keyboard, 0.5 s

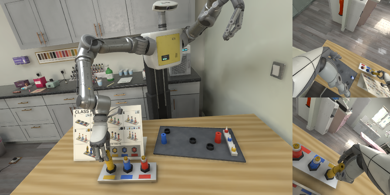R -240 477 502, 0 100 0, -11 0 -99, 29, tips 15 28 134, 26 74 136, 6 73 135, -11 43 71. L 251 7 603, -67 73 13, -52 -59 62, 104, tips 9 10 133, 25 -112 135, 6 -113 135, -11 -113 131. Base. Camera 593, -5 40 91, 99 12 0

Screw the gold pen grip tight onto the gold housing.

R> q3 x22 thumb 0 1 0 index 0 -9 0 middle 0 -9 1
